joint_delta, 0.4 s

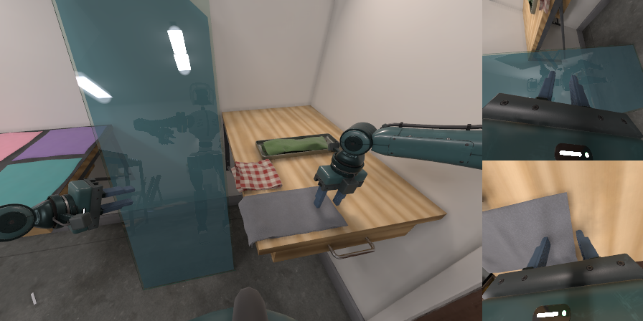R joints 101 47 -114 96 99 -72 33, 478 -232 835, -2 6 -100, 23 -97 -6, 51. L joints 96 95 -121 120 105 -8 -121, 449 323 870, 74 -48 -48, -40 25 -88, 28. Torso joints 320. Base. Head 2 38. Camera 116 3 1260, 79 3 -61, 4 -100 0

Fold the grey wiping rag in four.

R494501498503491509498500 L500499500499499500501500 B500500500 E500500
